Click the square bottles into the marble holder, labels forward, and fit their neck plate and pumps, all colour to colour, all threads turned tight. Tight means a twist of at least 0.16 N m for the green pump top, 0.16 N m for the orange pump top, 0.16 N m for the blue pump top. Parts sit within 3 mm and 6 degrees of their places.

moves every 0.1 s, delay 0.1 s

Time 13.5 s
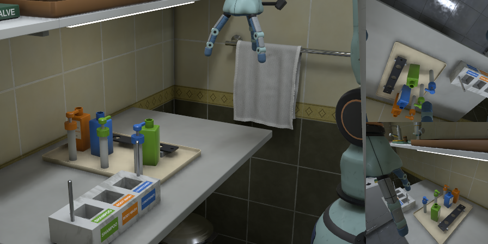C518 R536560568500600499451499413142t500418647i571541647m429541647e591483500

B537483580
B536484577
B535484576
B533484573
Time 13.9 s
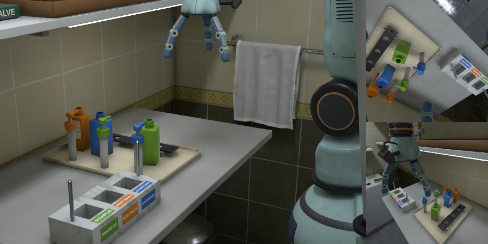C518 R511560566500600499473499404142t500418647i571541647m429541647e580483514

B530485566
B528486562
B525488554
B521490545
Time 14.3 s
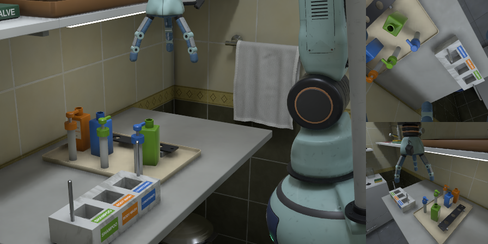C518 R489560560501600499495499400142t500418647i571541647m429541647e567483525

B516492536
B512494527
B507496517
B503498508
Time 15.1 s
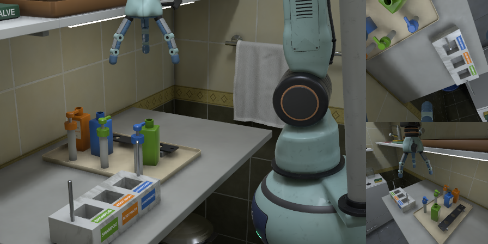C518 R481560556501600499504499400142t500418647i571541647m429541647e561483528

hold
R500499500
Re501505500
Re502510499
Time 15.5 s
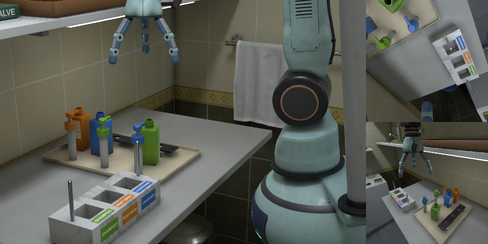C518 R480560556501600499504499400142t500418647i571541647m429541647e561483528

Re502514499
R501498500e502515499
Re502517499
Re501519499
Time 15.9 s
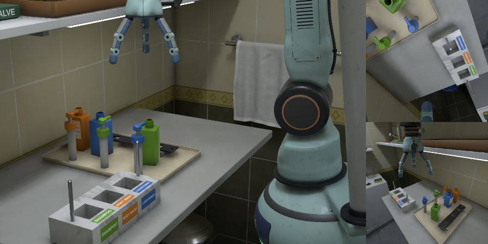C518 R481560556500600499504499400142t500418647i571541647m429541647e562488527

Re501520499
Re500520499
Re500520499
R500500500e499519499
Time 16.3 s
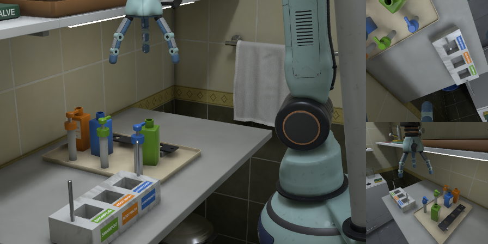C518 R481560556500600499504499400142t500418647i571541647m429541647e562497527

Re499518499
R500500500e499515500
R500501500e499513500
R500501500e499510500
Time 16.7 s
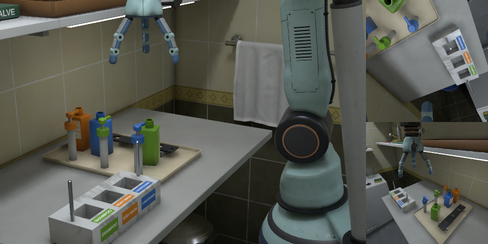C518 R481560556500600499504499400142t500418647i571541647m429541647e562505527

Re499507500
hold
hold
hold
hold
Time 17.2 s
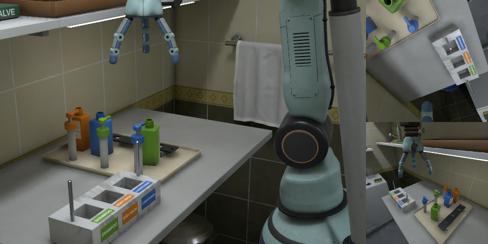C518 R481560556501600499504499400142t500418647i571541647m429541647e561508527

hold
R500502500
R500507500e499507500
R499513500e499515499
R500519500e498520499
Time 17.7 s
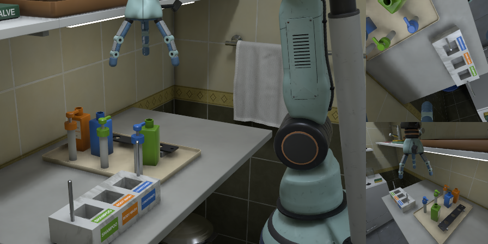C518 R480563556501600499504499400142t500418647i571541647m429541647e561509527

R500523500e499520498
R499528500e499521498
R499525500e498521498
R499521500e498521498
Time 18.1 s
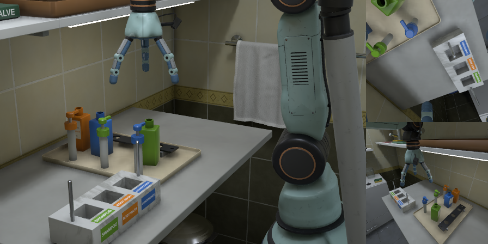C518 R480573556501600499504499400142t500418647i571541647m429541647e561518526

R500520500e498521498
R500520500e498521497
R500518500e498522497
R500519500e498522497
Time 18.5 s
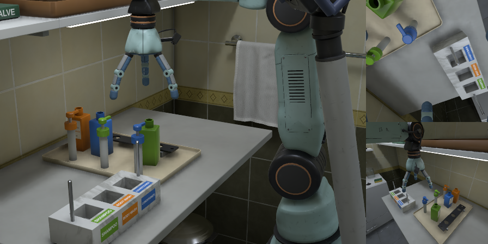C518 R480582556501600499504499400142t500418647i571541647m429541647e560527525

R500519500e498522497
R500519499e498522497
R501519499e498522496
R501519500e499521496
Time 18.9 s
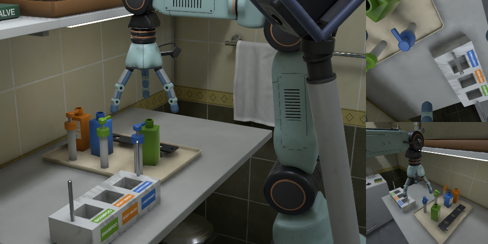C518 R480591556500600499504499400142t500418647i571541647m429541647e560537523

R501517501e499519497
R501512501e499518497
R501505500
hold
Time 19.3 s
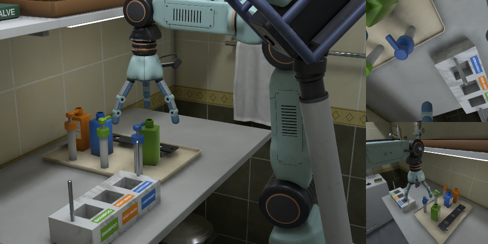C518 R480597556500600499504499400142t500418647i571541647m429541647e559546521

hold
hold
hold
R496501509499498497500t500503500i497498500m503498500
R492501519497496494500t500512500i490494500m510494500
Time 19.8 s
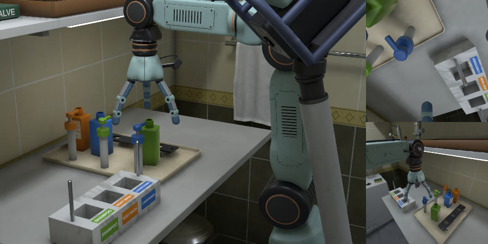C518 R481597556500600499504499400142t500418647i571541647m429541647e559546522

R492501523498495495500i490494500m510494500
R496502522500494499500t500510499i491495499m509495499
R500503519501494502500t500506500i491495500m509495500
R501504518502494503500t500505500i490495500m510495500
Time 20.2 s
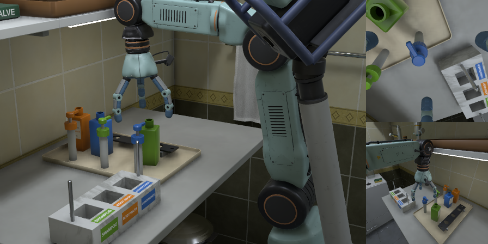C518 R478597565506600497511496401122t500431647i560534647m440534647e550547525

R502505519502495503500t500505500i490494500m510494500
R502505518502495504500t500507500i490494500m510494500
R502506518502495504500t500508500i490494500m510494500
R502508517502495503500t500508500i496498500m504498500
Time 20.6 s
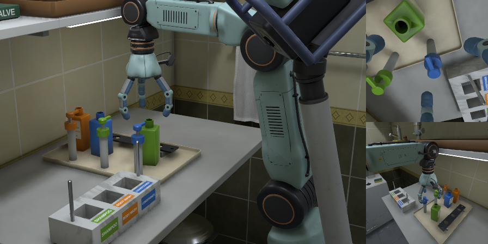C518 R479600574500600499521499402095t500440647i546527647m454527647e549547524

R502509517502495503500t500508500i496498500m504498500
R502510516502495503500t500509500i496498500m504498500
R502511516502495503500t500509500
R502510514502495503500t500508499i486492497m514492497
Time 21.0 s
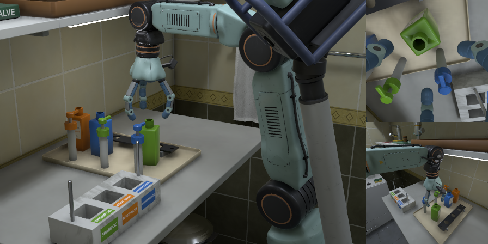C518 R479603580496600501527502404082t500449647i541524647m459524647e549547524

R501507509t500503500i499499500m501499500
hold
R500500500501500500500i506503501m494503501
hold
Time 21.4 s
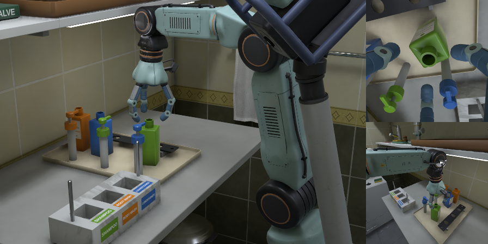C518 R480606585493600503532505405070t500455647i537521646m463521646e548547524

R500502500500502500500
R500509500499511499500
R500515499498520498500
R499517499497526498500
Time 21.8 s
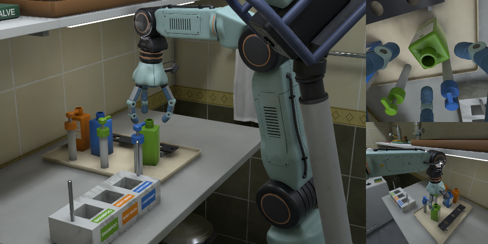C518 R480608584494600503525505403074t500455647i539522647m461522647e548547524

R498517499497528498500
R500517500498522498500
R502517501498516498500
R502511501499508498500
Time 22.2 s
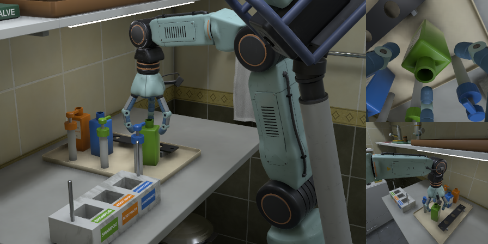C518 R480615584498600501488501401074t500455647i539522647m461522647e546547526

hold
hold
hold
Rt500512500i490494500m510494500
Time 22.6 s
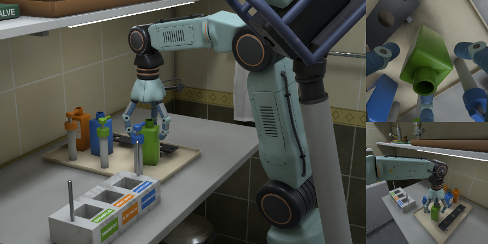C518 R480618584500600500480500402074t500455647i539522647m461522647e545548527

hold
Rt500513500i489494500m511494500
Rt500502500i496498500m504498500
Rt500510496i487493495m514493495
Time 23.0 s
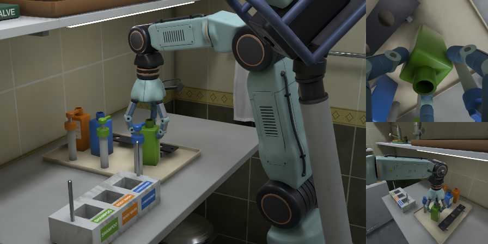C518 R480618584500600500481500402053t500467647i531517647m469517647e545548527

Rt500524489i470483484m530483484
Rt500535481i458476470m542476470
Ri458477471m542476471
R502493500500501501500t500532483m541477472
R505480499500504501500
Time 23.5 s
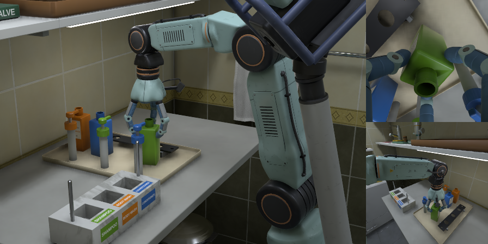C518 R480618584500600500481500402047t500471645i529516645m472516645e545548527

R509469497500508501500t500531484
R512462496500512501500
R513457493499516501500
R511454491498519501500
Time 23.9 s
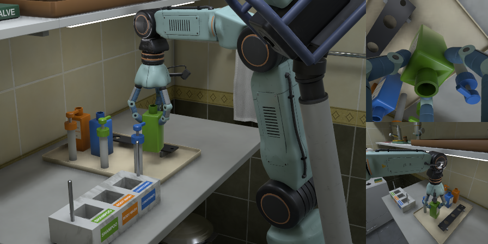C518 R483606583498600500470500405047t500471645i528516645m471516645e548547524

R508455487497521500500
R505459482497523498500
R500465476497524498500
R494473470498524498500
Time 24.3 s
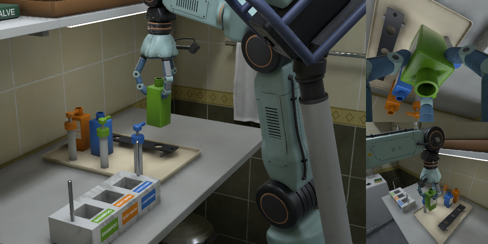C518 R487586577498600498441497419047t500471645i528516645m471516645e550547522

R488479463498525497500i458478472m542478472
R484486457498526497500
R481492453499525498500
R480497452499524498500
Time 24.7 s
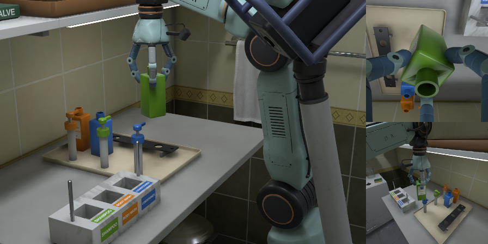C518 R483576561501600496415499447047t500471645i528516645m472516645e552547523

R480502452499523499500
R479505451500521499500
R481506454500519500500
R482508457499518500500
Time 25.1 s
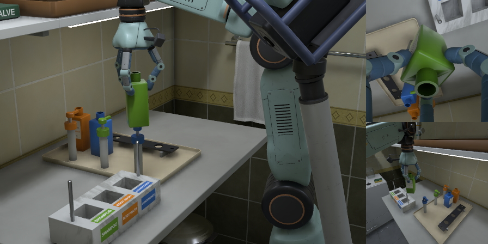C518 R474577538503600497401503483047t500471645i528516645m472516645e551546528

R483510459499516500500
R482512458500516500500
R481514456500517501500
R480516454500517501500
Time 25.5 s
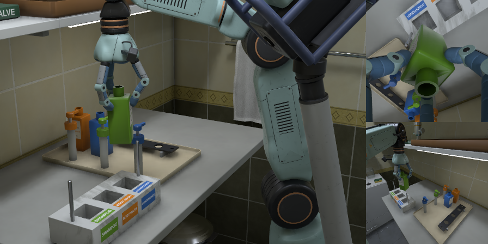C518 R467580522503600497400503506047t500471645i528516645m472516645e547547529

R481518454500517501500
R481522454500517501500
R482526457500515501500
R484528462500513501500
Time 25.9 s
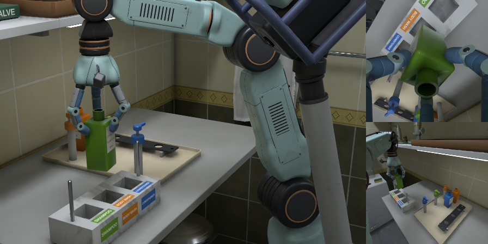C518 R459588502501600498405502532047t500471645i528516645m472516645e538549528

R488528470500511501500
R493525482500506501500
R496518492499503500500t500530485i457479472m543479472
R498507498499501500500
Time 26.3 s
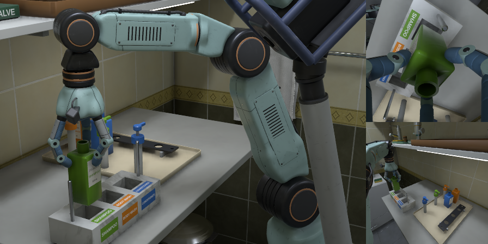C518 R454600489500600500411500546047t500471645i528516645m472516645e533552524

hold
R501500500
hold
R500500500
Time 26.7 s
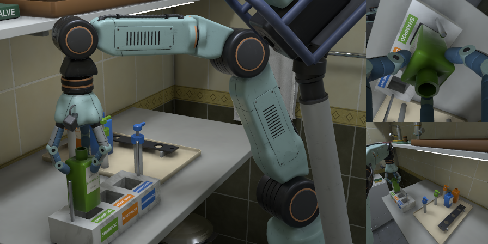C518 R454601489500600499412501547047t500471645i528516645m472516645e532552524

R500502500
R501505501501499500500
R502509501502499500500
R502513500
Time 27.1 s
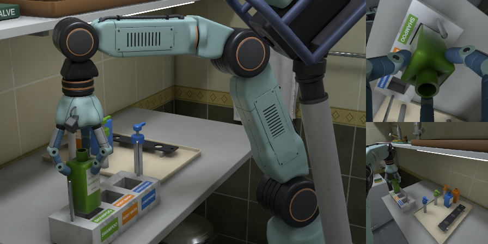C518 R454603489500600500412501547047t500471645i528516645m472516645e533551524

R501516500
R500518501
R500517500
R500515500
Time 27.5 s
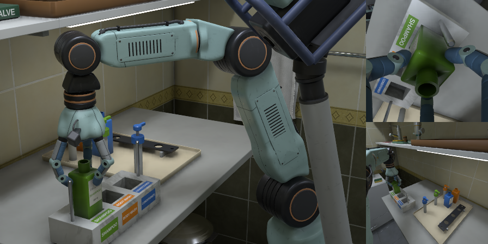C518 R455609489501600501411500546047t500471645i528516645m472516645e533551524

R500514500
R500513500i457479471m543479471
R500516500
R499520499t500530484i459476472m541476472
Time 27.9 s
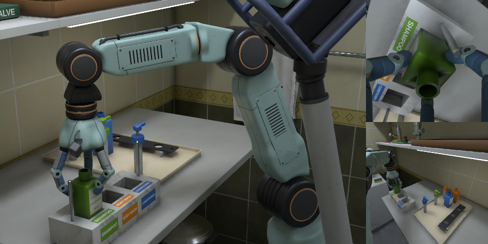C518 R455614489499600500411499546046t500473644i528517645m472517645e534551525

R499521499
R498520500
R497519500t500527487i459477474m541477474
hold
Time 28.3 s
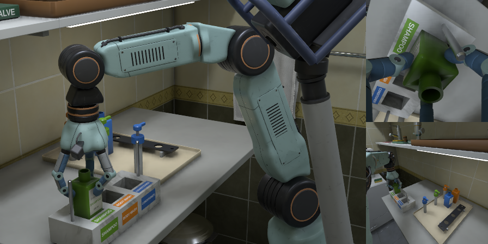C518 R455615489499600500411499546044t500475642i528515644m472515644e534551525

hold
R497510500
R497503500
R498500500
R498498500
R498498500
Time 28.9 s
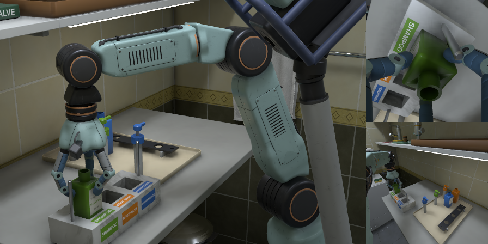C518 R455614489501600500411500546044t500474643i528514645m471514645e534551525

hold
R499498500
hold
Rt500522490i468483482m533483482
Rt500508497i488494496m512494496
Rt500499500i501500500m499500500
Rt500497500i502501500m498501500
Rt500496500i503502500m497502500
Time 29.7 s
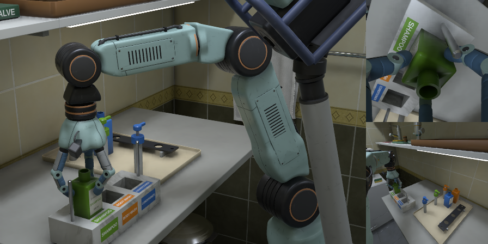C518 R455614489501600501411500546048t500471644i530515646m469515646e534551525

Rt500488501i508506500m493506500
Rt500487502m493508500
Rt500491502i505505500m496505500
Ri502502501
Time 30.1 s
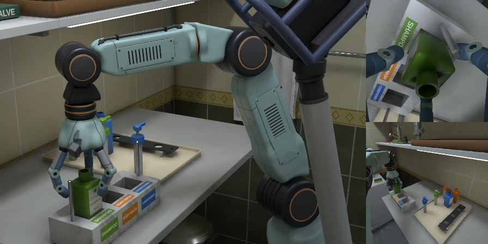C518 R455614489500600501411500546068t500459645i537520646m463521646e534551525

Rt500499501i500501501
R500498500
R500489502
R500478505500500501500
R499470513500499503500
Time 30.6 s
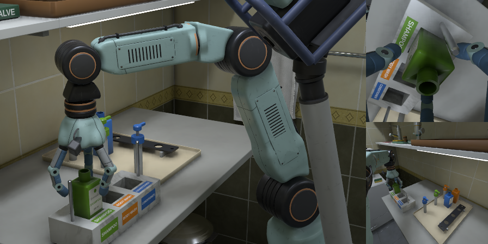C518 R455612489501600501411500546071t500457647i538521647m462522646e534551525

R499469523501498504500
R500475536503496505500
R501482546504493506500
R501488552505493506500
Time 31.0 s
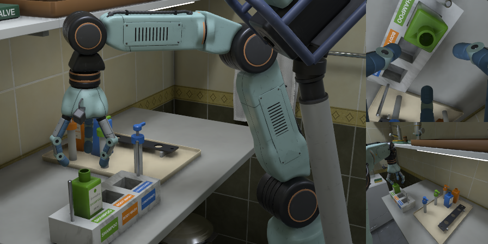C518 R454599499495600502410494543071t500457647i538521647m462522646e538549527

R501493553506494506500
R501497553506494505500
R501500553506494505500
R500502554506495505500
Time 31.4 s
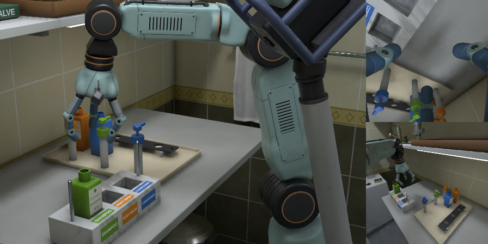C518 R454596523485599508407484533071t500457647i538521647m462522646e548547530

R500503553506496504500
R500504554506496504500
R500505553506496505500
R500505554506496505500
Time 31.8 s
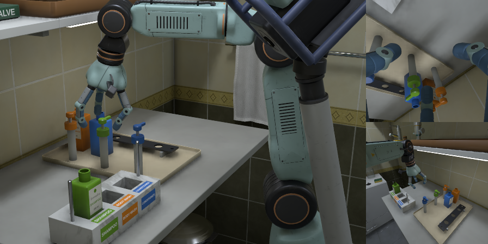C518 R454597547478597514406475524071t500457647i538521647m462522646e554546528

R499506554506496505500
R498507553506497506500
R497509552506497507500
R495511549506497507500
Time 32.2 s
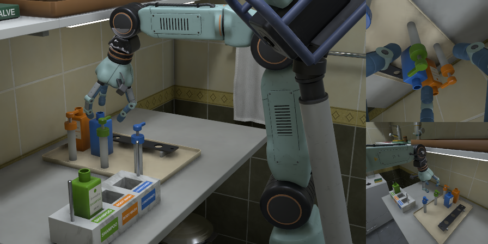C518 R453599573467592520408464516071t500457647i538521647m462522646e552546524

R492513546506497507500
R489515542505497507500
R487516537504497506500
R487514529503498505500
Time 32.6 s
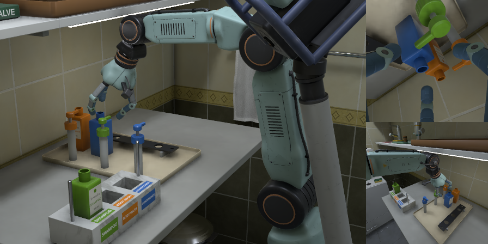C518 R450604591458588524411455509071t500457647i538521647m462522646e548547526

R489512523
R493506512501499502500
R497502503
hold
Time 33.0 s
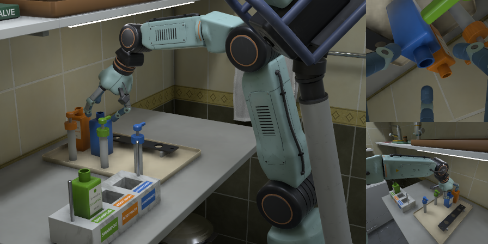C518 R445609600453585525413451506071t500457647i538521647m462522646e542548530

R500500500
R500501500499500499500t500498500i502501500m498501500
R501506500497501496500
R502513501495501492500t500498500
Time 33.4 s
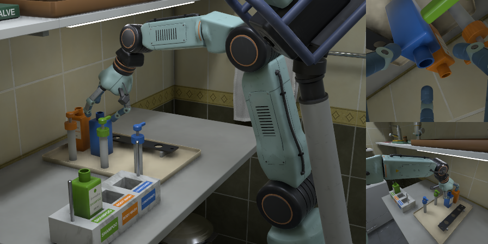C518 R445609600453585525413451506071t500457647i538522647m462522646e542548530

R501516503494501489500
R499515504493501488500
R498513503493500488500
R497512503493499488500
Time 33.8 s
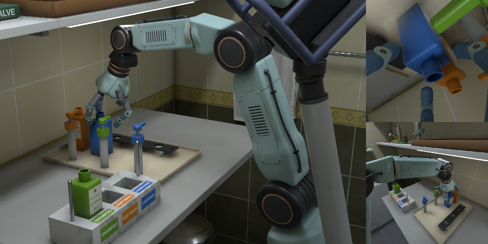C518 R446615601467593518407465511074t500455647i539522647m461523646e535551536

R497511502494499489500
R498510501494499489500
R498506501494499488500
R498503501494499488500
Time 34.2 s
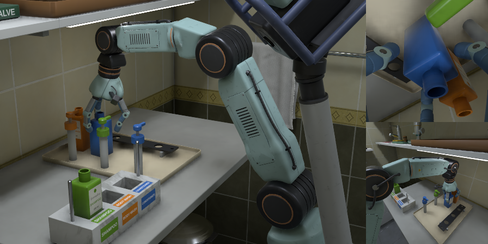C518 R445620602484598508402483512074t500455647i539522647m461523646e525556544

R498502500494499490500
R499502499496498492500
R499501499498498495500
hold
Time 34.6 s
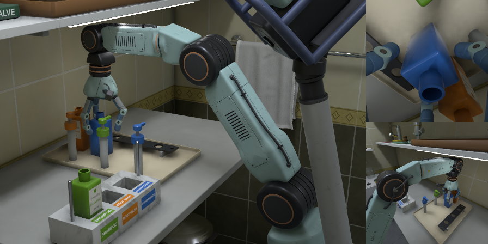C518 R445621601499600500401499510074t500455647i539522647m461523646e516562551

hold
hold
Rt500512500i490494500m510494500
Ri489494500
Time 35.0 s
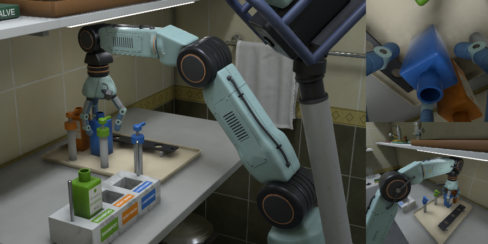C518 R445621601501600499400501509074t500455647i539522647m461523646e516563552

Rt500512500i489494500m510494500
Rt500505500i491495500m510494500
Rt500506498i492495497m507496498
Rt500521492i475486488m525486489
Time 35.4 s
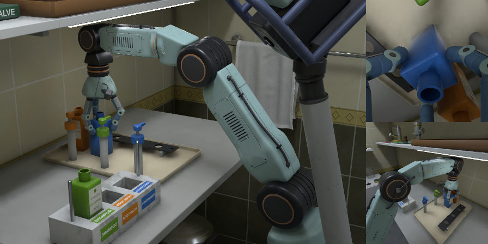C518 R445621601501600499400501509053t500466647i529517648m469518647e516563552

Rt500534483i461478474m539478475
Rt500537481i458476470m543475470
R504498500500502502500m542475471
R512494500499506506500t500535482m541474471
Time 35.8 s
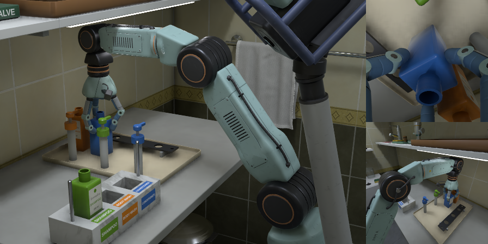C518 R445621601500600499400500510048t500469646i527516646m471518646e516563552

R518493499499510509500
R521496498499512511500i460476472
R522497497498514511500
R524496497497515511500
